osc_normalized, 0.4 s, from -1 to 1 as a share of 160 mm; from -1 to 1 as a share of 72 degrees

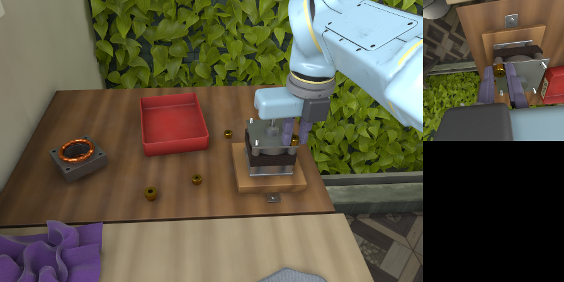R 444 -229 105, -1 0 -100, 100 9 -1, 16. Camera 618 215 463, -5 -77 -63, -100 6 1

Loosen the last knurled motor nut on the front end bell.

[0.007, -0.016, -0.001, 0.005, -0.001, 0.540, 1.00]
